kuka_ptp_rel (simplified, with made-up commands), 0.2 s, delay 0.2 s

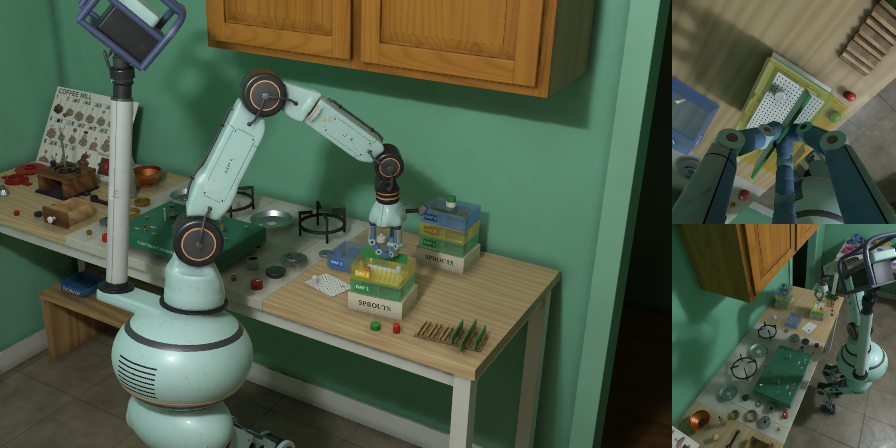R joints 47 14 107 12 50 118, 310 -329 155, 5 -1 -100, -99 -14 -5, 1, tips 0 -10 146, 5 5 145, -6 5 145. Torso joints 212. Base. Camera -1435 -1264 1116, 77 48 -41, 53 -85 0

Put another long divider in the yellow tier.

PTP_REL {A1 0.32, A2 0.17, A3 0.41, A4 0.80, A5 -0.55, A6 -0.85}
GRIP(0.0)
